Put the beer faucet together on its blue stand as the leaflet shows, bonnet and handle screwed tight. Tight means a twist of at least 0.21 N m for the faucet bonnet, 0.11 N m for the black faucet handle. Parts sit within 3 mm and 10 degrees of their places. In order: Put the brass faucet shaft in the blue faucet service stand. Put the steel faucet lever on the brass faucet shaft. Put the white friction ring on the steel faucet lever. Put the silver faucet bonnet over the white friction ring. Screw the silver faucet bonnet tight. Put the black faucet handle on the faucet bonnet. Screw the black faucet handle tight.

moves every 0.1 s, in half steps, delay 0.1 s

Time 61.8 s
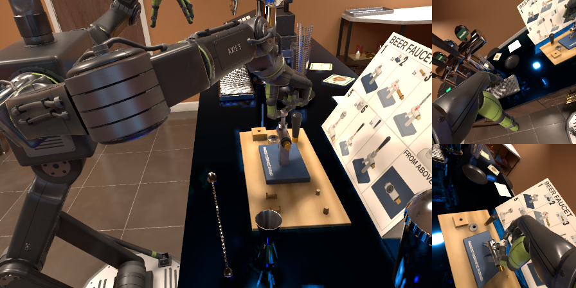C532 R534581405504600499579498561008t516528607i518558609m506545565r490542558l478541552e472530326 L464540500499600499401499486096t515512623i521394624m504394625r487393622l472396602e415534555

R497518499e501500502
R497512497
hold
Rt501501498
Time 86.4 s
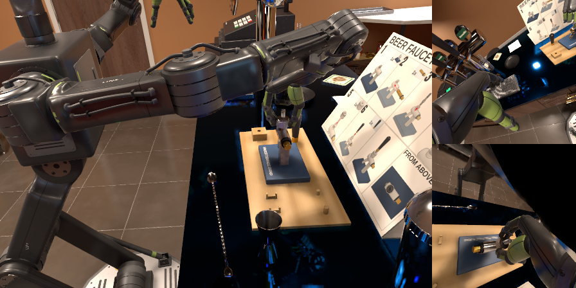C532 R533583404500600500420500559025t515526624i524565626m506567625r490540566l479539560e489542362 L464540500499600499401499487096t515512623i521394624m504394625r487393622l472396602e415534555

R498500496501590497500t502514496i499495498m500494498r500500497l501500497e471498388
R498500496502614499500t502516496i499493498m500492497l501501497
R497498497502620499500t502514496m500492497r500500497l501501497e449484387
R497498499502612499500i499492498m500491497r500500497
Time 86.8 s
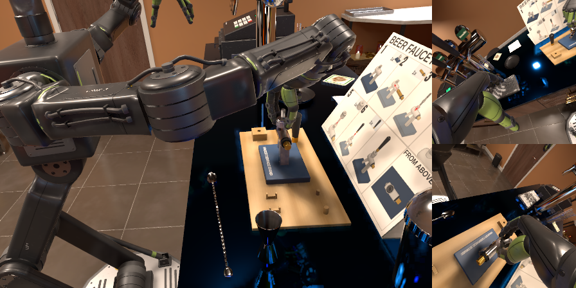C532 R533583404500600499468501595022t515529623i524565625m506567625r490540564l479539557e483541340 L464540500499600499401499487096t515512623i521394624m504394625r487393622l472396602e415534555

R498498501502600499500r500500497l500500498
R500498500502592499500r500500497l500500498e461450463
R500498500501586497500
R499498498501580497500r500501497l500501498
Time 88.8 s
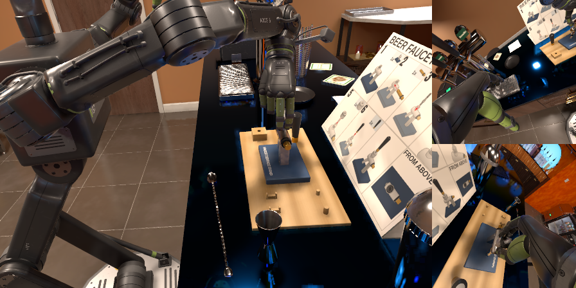C532 R534583404499600500473500404022t515528624i524564625m506566625r490543556l478542551e485525378 L464540500499600499401499487096t515512623i521394624m504394625r487393622l472396602e415534555

R496496495499514498500
hold
hold
R497498497500500500500
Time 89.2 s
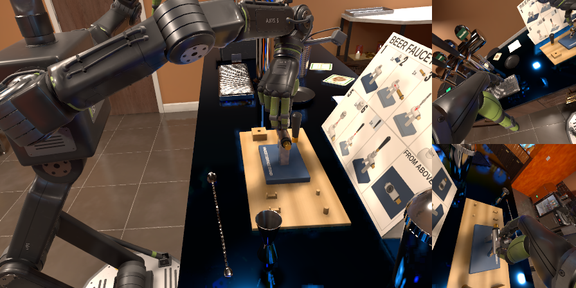C532 R534583404500600500454500411022t515528624i524564625m506565625r490543556l478542551e485526383 L464540500499600499401499487096t515512623i521394624m504394625r487393622l472396602e415534555

hold
hold
hold
R497498497500478500500t500512497i499495499m500495498
R497496497500454500500t500504499i500498499m500498499
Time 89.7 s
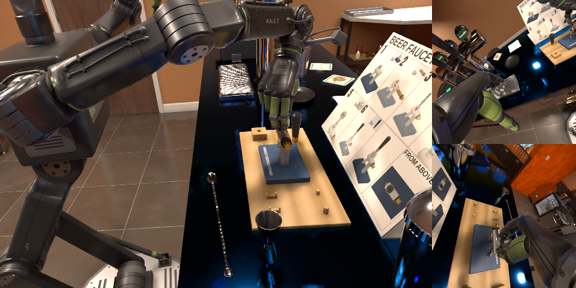C532 R534583404500600500453500412022t515528624i524564625m506566625r490543556l478542551e485526383 L464540500499600499401499487096t515512623i521394624m504394625r487393622l472396602e415534555

R497496497500422500500t500499500i500501500m500501500
R497498497500394500500t499497500i500503500m500503500
R497496497500380500500t499497500i500503500m500504500
R499496498502380499500m500502500
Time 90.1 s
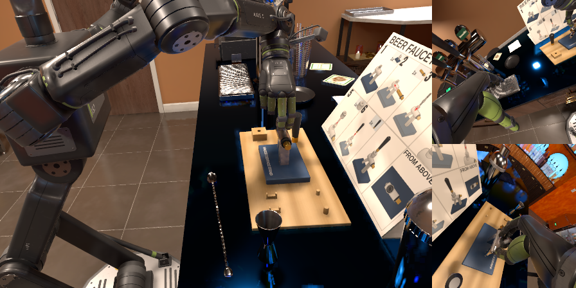C532 R534583404499600499505499400026t516525624i524566625m506567625r490543556l478542551e482518375 L464540500499600499401499487096t515512623i521394624m504394625r487393622l472396602e415534555

R500496500502382499500i500502500m500501500
R498498501500380500500r500499502l500499501
R497498499500380500500i499502500m500501500r500498506l501498505
R497498499502382499500r500499504l500498504e471520392
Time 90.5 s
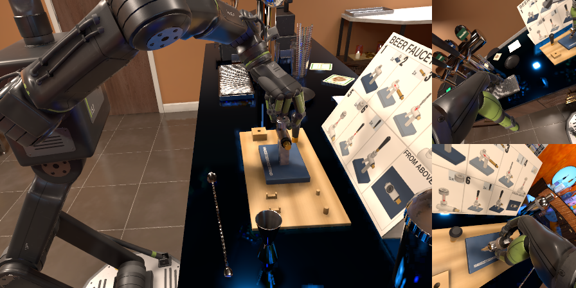C532 R533583404499600499581500442030t515524624i524569625m506569625r490543556l478542551e477513354 L464540500499600499401499487096t515512623i521394624m504394625r487393622l472396602e415534555

R497498497502390499500r500497504l501499506
R497498497502398499500r500498504
R498498496502408499500l501499504e485542437
R500498496502416499500l500500502
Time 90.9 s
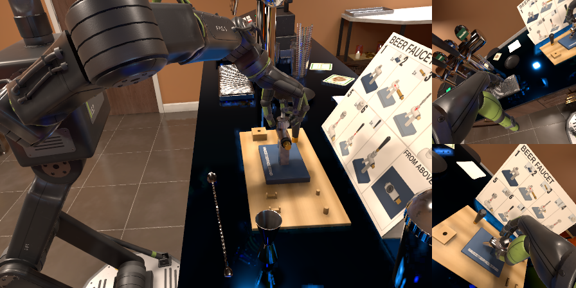C532 R533583405500600499598500521031t515524624i523570625m506570625r490539562l479539557e472519333 L464540499499600499401499487096t515512623i521394624m504394625r487393622l472396602e415534555

R499498498503424501500r500501502l500500501
R498500496501426502500
R500498496500422500500
R500498496500422500500
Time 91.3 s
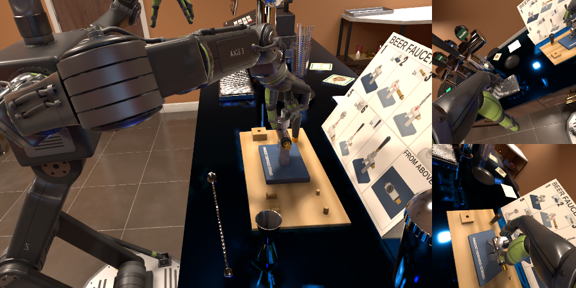C532 R533583405500600499569501573031t515524624i523570625m506570625r490540565l479539559e471528326 L464540499499600499401499487096t515512623i521394624m504394625r487393622l472396602e415534555

R498500496500416500500
R497500497500408500500
R497498499500400500500
R499498498500392500500e549518590
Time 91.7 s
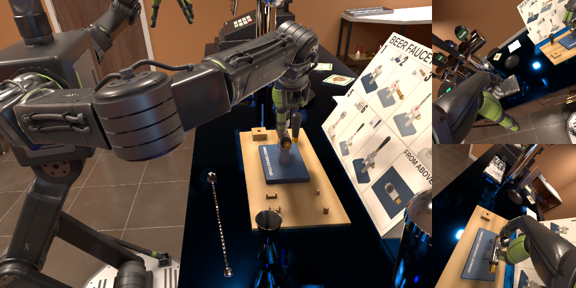C532 R533583404500600499513501599031t515524624i523570625m506570625r490540566l479539559e477539330 L464540499499600499401499486096t515512623i521394624m504394625r487393622l472396602e415534555

R499498498500386500500
R497498499500382500500
R496498500498392501500
R496498500498434501500
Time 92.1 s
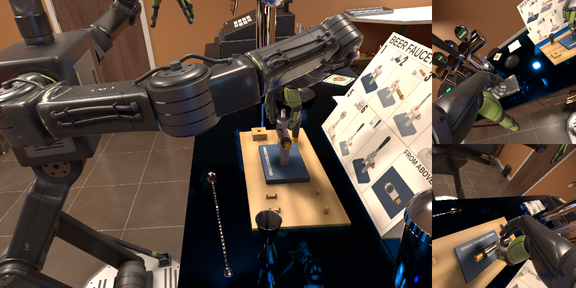C532 R533583404500600501435499576031t515524624i523570625m506570625r490540566l479539559e487542353 L464540499499600499401499486096t515512623i521394624m504394625r487393622l472396602e415534555

R495496498497476499500
hold
hold
hold
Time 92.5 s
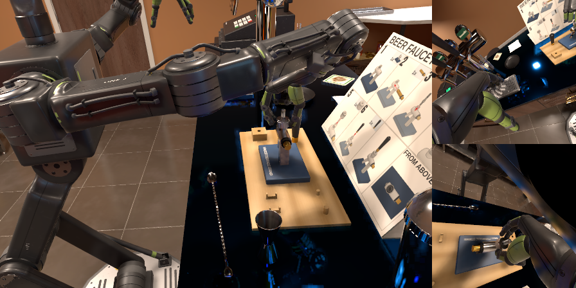C532 R533583404500600501415500553032t515524624i523570625m506570625r490540566l479539559e489542364 L464540500499600499401499486096t515512623i521394624m504394625r487393622l472396602e415534555

hold
R498498501500506500500t500504500i500496500m500496500
R500498500500514500500
R499498498500524500500t500504500i500496500m500496500e498496477
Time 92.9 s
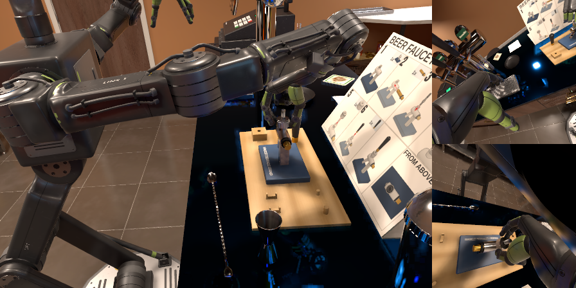C532 R533583404500600500416500555030t515524624i523569625m506570625r490540566l479539559e489542364 L464540500499600499401499487096t515512623i521394624m504394625r487393622l472396602e415534555

R497500497500538500500t499500500i500501500m501500500
R498500496499570498500t500506498i500499499m500498499r500500499l500500499
R498500496499600498500t502513497i499495499m500495498r500500497l500500497e466494381
R497496497502616499500t502516495i499492498m500493497l501500497
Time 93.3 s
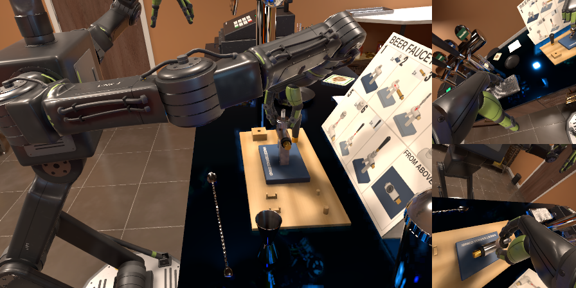C532 R534583404500600499438501579026t515526624i523567625m506567625r490540566l479539559e487542352 L464540500499600499401499487096t515512623i521394624m504394625r487393622l472396602e415534555

R495496498504618498500t502514496r500500497e447480392
R496496500504608498500t502514496i499491498m500492498r500500497l501501498
R496496502502596499500l501500498e461460452
R496496502502590499500r500500497l500500498e466444474
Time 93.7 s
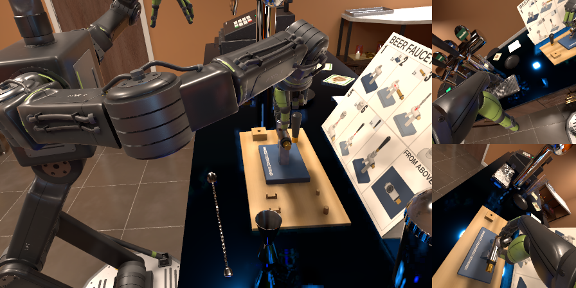C532 R533583404500600499517501599023t514529623i524566625m507567625r490540562l479540556e477538329 L464540499499600499401499487096t515512623i521394624m504394625r487393622l472396602e415534555

R496496502501584497500t504515496r500500497l500500498
R496496502501578497500
R499496503500576500500r500501498l500501498e490442522
R499496503500578500500e501456530
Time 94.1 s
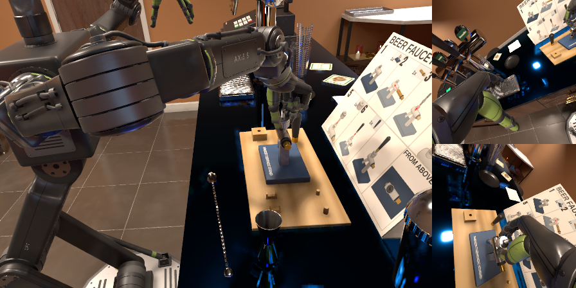C532 R533583404500600500572500570023t514528624i524566625m507566625r490540559l479540553e471527326 L464540499499600499401499487096t515512623i521394624m504394625r487393622l472396602e415534555

R498496501497578499500e515490528
R498496501497584499500r499501499l500501499e528506538
R499496503499598498500
R501496502499610498500e534472590
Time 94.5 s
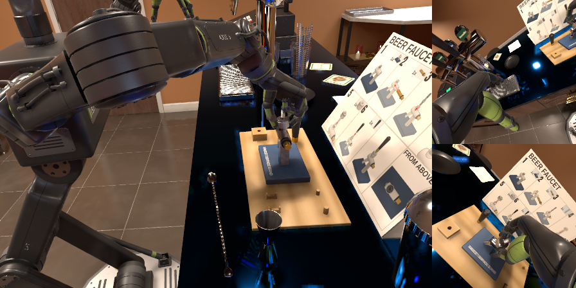C532 R533583404499600500598501517023t514528624i524566625m507566625r490541557l479541552e473522332 L464540499499600499401499487096t515512623i521394624m504394625r487393622l472396602e415534555

R501496502497614499500r500501499
R500496500497618499500e532488610
R502496499498620501500e525494614
R501496497498618501500
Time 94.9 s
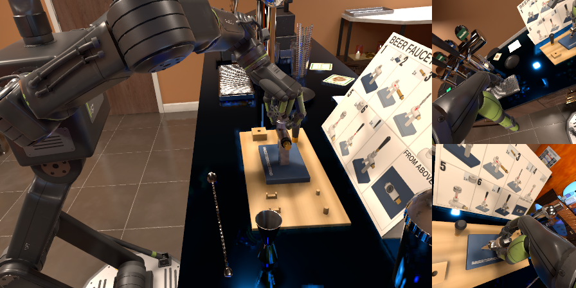C532 R533583404500600501578501438023t514528624i524566625m507566625r490542556l478542551e480518352 L464540500499600499401499486096t515512623i521394624m504394625r487393622l472396602e415534555

R501496497497620499500e522524602
R500496496497616499500
R500496496498606501500
R499498494498596501500e505530574
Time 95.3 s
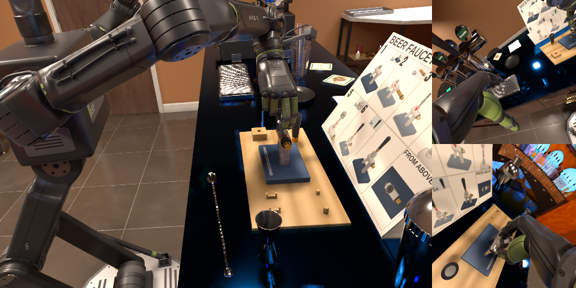C532 R533583404500600500503500400023t514528624i524566625m507566625r490542556l478542551e484522372 L464540500499600499401499486096t515512623i521394624m504394625r487393622l472396602e415534555

R498496495500568500500e498508563
R498494496499532498500
hold
hold
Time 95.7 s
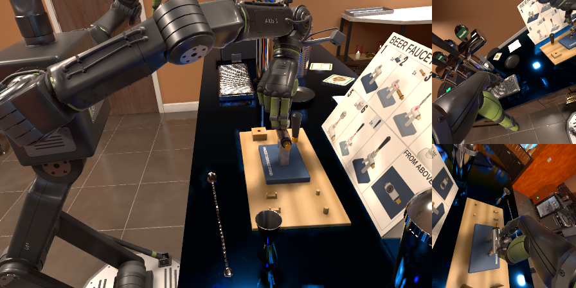C532 R534583404500600500455500411023t514528624i524565625m507565625r490542556l478542551e485526383 L464540500499600499401499486096t515512623i521394624m504394625r487393622l472396602e415534555

R498496496500498500500t505515496i499493498r500501500
R498496496500482500500t502507499i500497499m500497499
R498496496500458500500t499500500i500501500m500501500r500499500
R501496497500424500500t499498500i500502500m500503500r500499500e483454468
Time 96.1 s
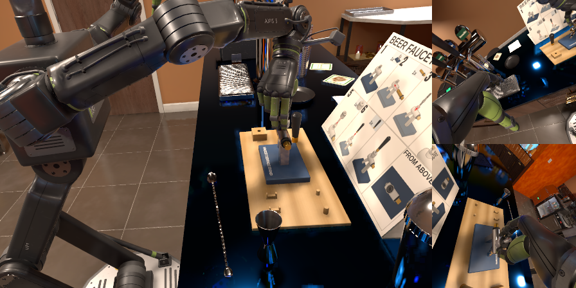C532 R534583404500600500459500409023t515527624i524566625m507565625r490543556l478542551e484525382 L464540500499600499401499487096t515512623i521394624m504394625r487393622l472396602e415534555

R499498498500396500500t499497500i500503500m500504500e483450442
R497496499500384500500m500502500
R497496499502382499500
R496496500500382500500i500501500m500501500r500499502l500499502
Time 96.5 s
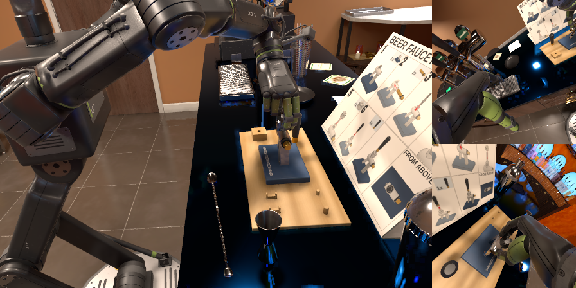C532 R534583404500600500528500404029t514524624i524569625m506569625r490542556l478542551e481515370 L464540500499600499401499487096t515512623i521394624m504394625r487393622l472396602e415534555

R496498500500382500500r500498503l500499504
R496498500500382500500i500501500r500499505l500499503e474506393
R497498499502384499500t501499500l501498503
R497498497502390499500r500500503l501498503e474532404
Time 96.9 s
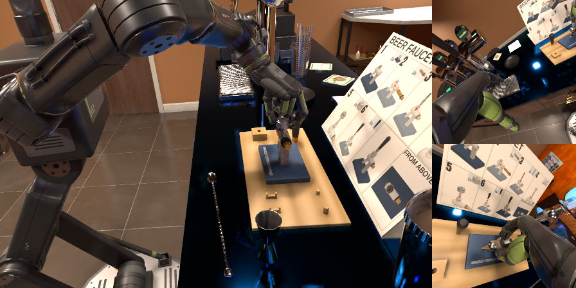C532 R533583405500600499592500461031t514524624i524570625m506570625r490540560l478540554e476513348 L464540500499600499401499487096t515512623i521394624m504394625r487393622l472396602e415534555

R496500495501398502500r500500502
R498500496501408502500r500500502
R500500496502418499500r500500502l500500502
R500500496502424499500r500500502
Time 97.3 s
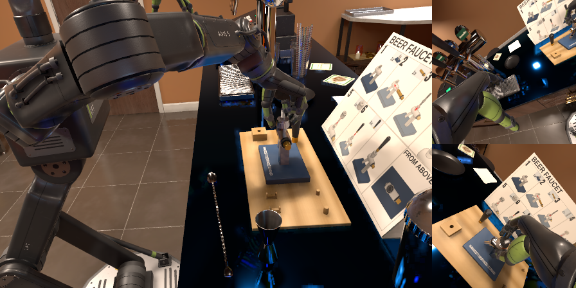C532 R533583405500600499593501537032t515523624i524570625m506570625r490540563l479538557e471521331 L464540499499600499401499487096t515512623i521394624m504394625r487393622l472396602e415534555

R498500496501424502500r500500502
R498500496501422502500l500501501
R498498496500422500500
R498498496500418500500
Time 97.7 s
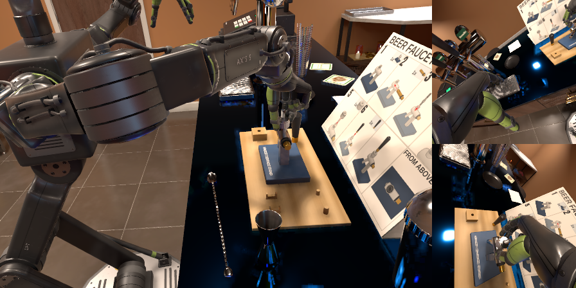C532 R533583404500600499557501582032t515523624i524570625m506570625r490540565l479539559e472532326 L464540499499600499401499486096t515512623i521394624m504394625r487393622l472396602e415534555

R499500498500408500500
R499500498500400500500e545530565
R497498499500392500500
R497496499500384500500
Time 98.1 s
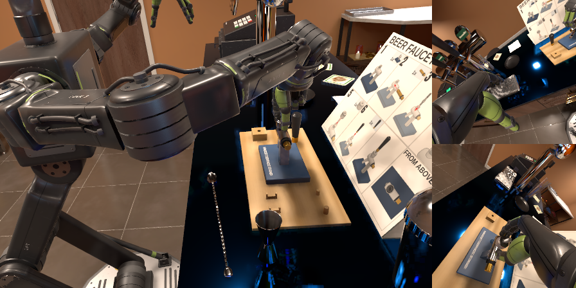C532 R533583404500600500494500600032t515523624i524570625m506570625r490540566l478539560e480540334 L464540499499600499401499486096t515512623i521394624m504394625r487393622l472396602e415534555

R497498499500384500500e545502638
R497498499498394501500
R497496499497434499500
R495498498497474499500
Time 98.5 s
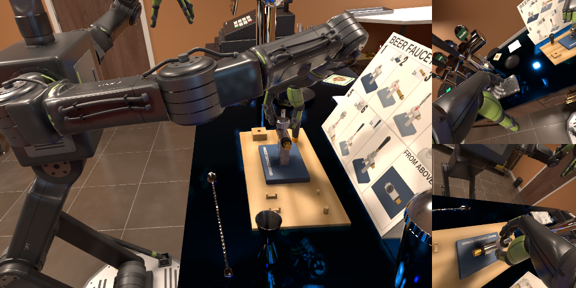C532 R534583404500600501422499563032t515523624i524570625m506570625r490540566l478539560e489542360 L464540500499600499401499487096t515512623i521394624m504394625r487393622l472396602e415534555

hold
hold
hold
hold
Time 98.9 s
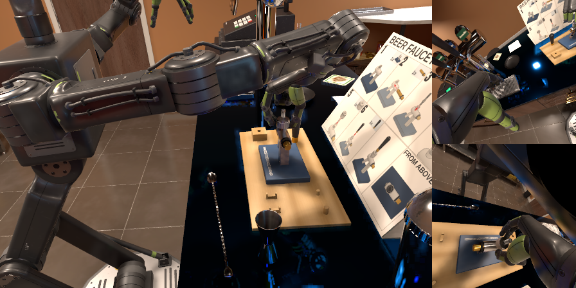C532 R533583404500600501415500553032t515523624i524570625m506570625r490540566l478539560e489542365 L464540499499600499401499487096t515512623i521394624m504394625r487393622l472396602e415534555

R498498501498506501500t500505500i500496500m500495500
R496498500500514500500
R495498498500524500500i500496500m500495500
R497498497500536500500t500499500i500496500
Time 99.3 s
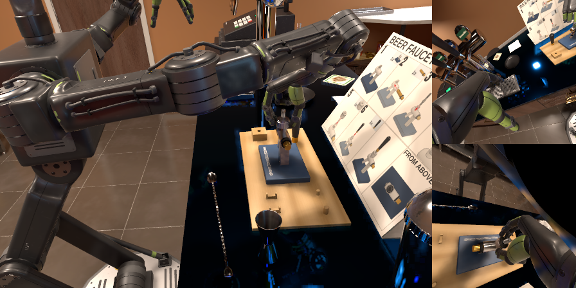C532 R533583404500600500418500557026t515526624i524567625m507567625r490540566l478539560e489542363 L464540500499600499401499486096t515512623i521394624m504394625r487393622l472396602e415534555

R499500498499562498500i500496500m500500499
R497500497501588497500i500496500e470494389
R497498497502600499500t501507499i499498499m500497499
R498498496502602499500t502517496i498494498m499492498r500501498l501500498
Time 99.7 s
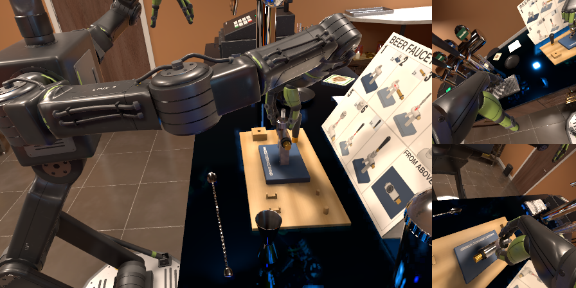C532 R533583405501600499451501587026t515524624i524564626m507566625r490540566l478539560e485542346 L464540500499600499401499487096t515512623i521394624m504394625r487393622l472396602e415534555

R499498498502602499500t502525492i498490496m499487495r500500497e454480418
R500498500502598499500t503525492i498488496m499486495l501500497
R500496500502590499500r500500497e461456458
R500496500501582497500r500500497l500500498e469444479
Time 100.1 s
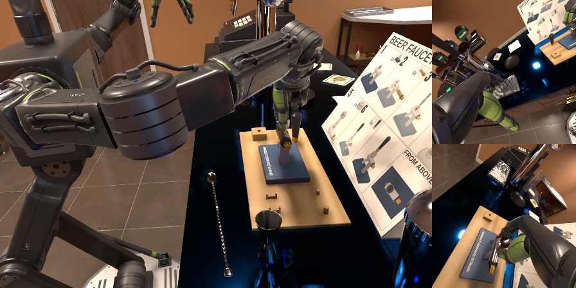C532 R533583404499600499523501597021t515528624i524563625m506565625r490540563l479539557e476537329 L464540499499600499401499487096t515512623i521394624m504394625r487393622l472396602e415534555

R498496501501580497500t502524492r500500497l500500498
R498496501502578499500r500500497l500500498
R499496498502578499500
R499496498500568500500r500501497l500501498
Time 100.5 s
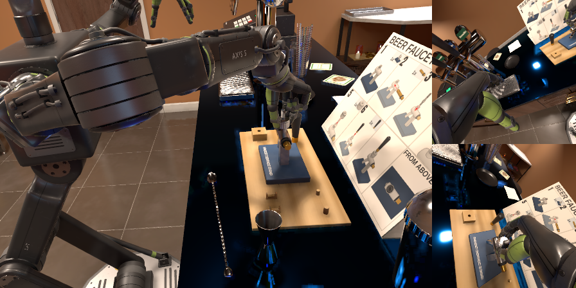C532 R533583405500600500575500567021t515528624i523563625m506565625r491540560l479539555e471526327 L464540500499600499401499486096t515512623i521394624m504394625r487393622l472396602e415534555

R499496498500556500500t502519494i499491497m500489495l500501498
R499496498500548500500t501516495i499492498m500490496l500501498
R499496498500546500500r499501499
R497496499500546500500l500501499
